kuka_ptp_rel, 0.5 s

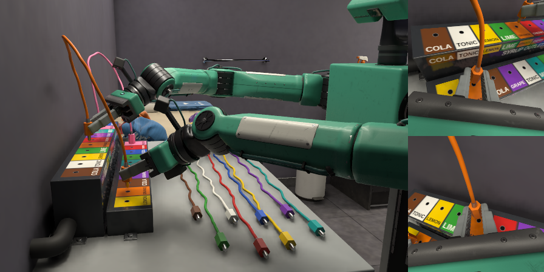R joints 94 17 -87 72 -124 42 42, 852 26 160, 78 41 -48, 47 -88 1, 19. L joints 92 50 -93 101 -126 34 44, 760 185 96, 78 -41 -47, -47 -88 0, 19. Torso joints 520. Base. Camera 727 880 335, -16 -96 -23, -99 17 0

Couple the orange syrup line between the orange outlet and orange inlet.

R: PTP_REL {A1 -0.48, A2 -0.03, A3 -0.07, A4 -0.05, A5 -0.52, A6 -0.29, A7 0.22}
R: GRIP(0.5)
L: PTP_REL {A1 -0.72, A2 -0.15, A3 0.19, A4 -0.08, A5 -0.82, A6 -0.15, A7 0.40}
L: GRIP(0.0)
